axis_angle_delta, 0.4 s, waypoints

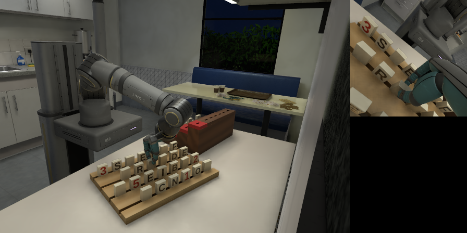R 453 -111 902, 0 0 -100, -95 32 0, 2, tips 13 28 104, 13 49 105, 5 36 61. Base. Camera 842 -627 1274, -48 81 -32, 85 52 4

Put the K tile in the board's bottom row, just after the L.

position: 0.0 0.0 0.7; gripper: 0.0; thumb: 0.1 0.8 -0.2; index: 0.1 -0.6 -0.2; middle: 0.0 0.0 -0.4
base: 0.0 0.0 0.0
